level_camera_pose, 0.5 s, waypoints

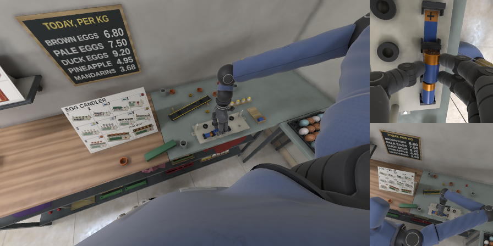R 204 737 442, 5 99 -16, 32 -17 -93, 18, tips 0 -20 175, 15 20 177, -15 20 178. Base. Head -14 56. Camera 795, 0 83 55, 100 0 0
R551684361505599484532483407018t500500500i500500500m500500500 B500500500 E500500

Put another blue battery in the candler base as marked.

R551690360505599484532483407003t500526487i500479492m500479491
